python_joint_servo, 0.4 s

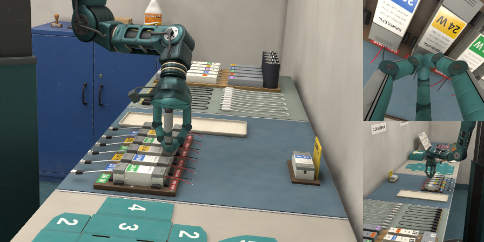R joints 63 3 92 -37 -76 -113, 179 -339 58, 0 -1 -100, 60 80 -1, 0, tips 0 -6 154, 6 4 153, -7 4 152. Torso joints 828. Base. Camera -401 -1351 462, 49 82 -28, 86 -50 5
arm.servo_j([1.101, 0.045, 1.601, -0.643, -1.334, -1.972])
arm.gripper.move(0.000)
arm.move_thumb(0.000, -0.006, 0.154)
arm.move_index(0.006, 0.004, 0.153)
arm.move_middle(-0.007, 0.004, 0.152)
torso.move(0.828)
base.move(0.000, 0.000, 0.000)

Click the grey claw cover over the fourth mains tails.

arm.servo_j([1.048, 0.018, 1.664, -0.651, -1.399, -1.955])
arm.move_thumb(0.000, 0.002, 0.150)
arm.move_index(-0.003, -0.002, 0.148)
arm.move_middle(0.000, 0.000, 0.148)
